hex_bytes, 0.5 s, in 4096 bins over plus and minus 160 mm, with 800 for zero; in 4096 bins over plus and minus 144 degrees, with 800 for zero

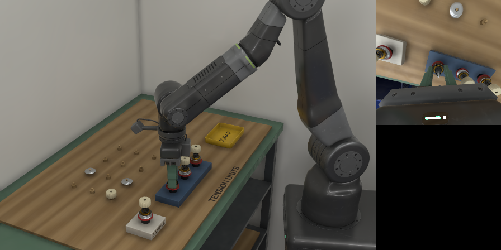R -36 715 1091, 0 100 0, 6 0 100, 27. Camera 780, 0 46 89, 100 0 0

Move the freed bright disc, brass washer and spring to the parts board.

7F87FD780800800800D39
